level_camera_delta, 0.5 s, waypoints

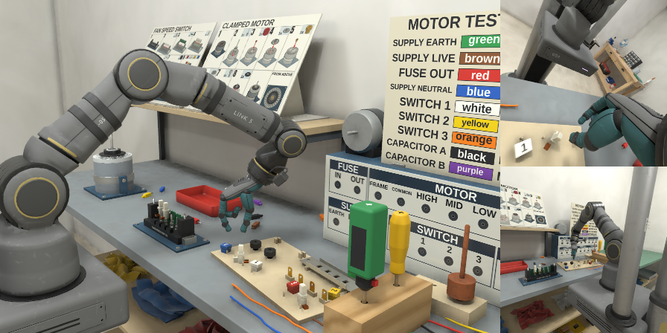R -31 357 952, 0 100 0, -99 0 12, 9, tips 13 24 105, 13 55 105, 5 37 62. Base. Camera 442, 0 23 97, 100 0 0

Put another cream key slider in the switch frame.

R510510491500489500499t500500500i500500500m499500500 B500500500
